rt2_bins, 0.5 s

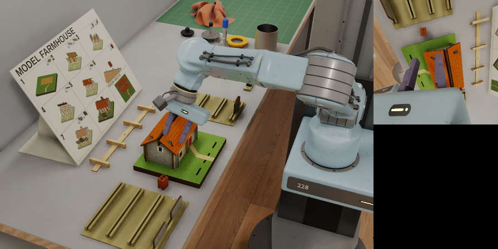R 356 -377 134, 37 -23 -90, -5 -97 22, 34. Base. Camera 1222 25 838, -75 -31 -58, -38 93 0

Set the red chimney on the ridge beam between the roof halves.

0 160 122 104 165 180 106 135 128 128 128
